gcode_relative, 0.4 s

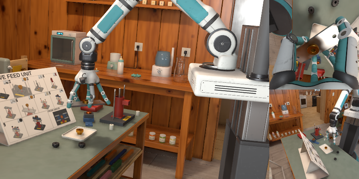R 602 -18 167, 0 -1 -100, 59 -81 1, 55, tips 0 -37 146, 89 -29 145, 20 28 146, -19 29 146, -95 -31 143. Camera 312 1421 565, 6 -97 -22, -99 -7 8

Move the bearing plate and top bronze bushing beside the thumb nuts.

G91 G1 X26.3 Y75.5 Z-52.5 A0.2 B0.0 C-11.1 S40.1
M100 (middle) 0.9 0.0 -0.6
M100 (ring) -1.1 -1.0 0.0
